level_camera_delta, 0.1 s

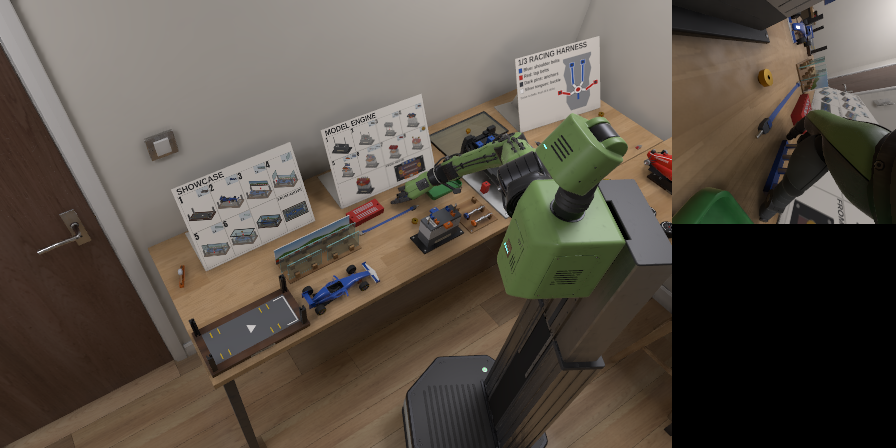R 249 1434 1329, -37 78 50, -80 0 -60, 69, tips 15 -11 124, 16 104 124, 6 44 75, -10 40 66. Base. Camera 1447, 0 77 64, 100 0 0

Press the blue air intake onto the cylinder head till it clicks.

R500500500500500500496t499503501i499492502m500500500r500500500 B500500500
